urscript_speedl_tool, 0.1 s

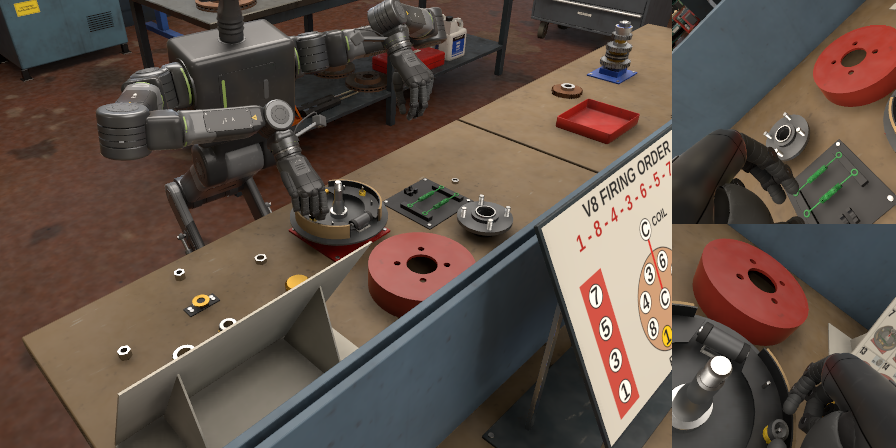R -70 732 1063, 2 100 -2, 56 -3 -83, 14, tips 18 27 109, 17 68 112, 6 43 73, -10 42 63, -22 39 57. L 155 597 1293, 0 100 -1, -57 0 82, 18, tips 15 -30 125, 23 -63 125, 6 -63 125, -10 -40 66, -21 -39 59. Base. Camera 1639, -1 58 81, 100 3 0

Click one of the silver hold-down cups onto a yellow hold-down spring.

speedl(in_tool([0.000, 0.000, 0.000, 0.00, 0.00, 0.00]), a=5) # right
rq_move(112) # right
set_thumb([-0.011, -0.122, 0.020]) # right
set_index([-0.002, 0.123, 0.007]) # right
set_middle([0.000, 0.000, 0.000]) # right
set_ring([0.000, 0.000, 0.000]) # right
set_little([0.003, -0.001, 0.009]) # right
speedl(in_tool([0.000, 0.000, 0.000, 0.00, 0.00, 0.00]), a=5) # left
rq_move(207) # left
set_thumb([0.000, 0.000, 0.000]) # left
set_index([0.000, 0.000, 0.000]) # left
set_middle([0.000, 0.000, 0.000]) # left
set_ring([0.000, 0.000, 0.000]) # left
set_little([0.000, 0.000, 0.000]) # left
set_base([0.000, 0.000, 0.00])
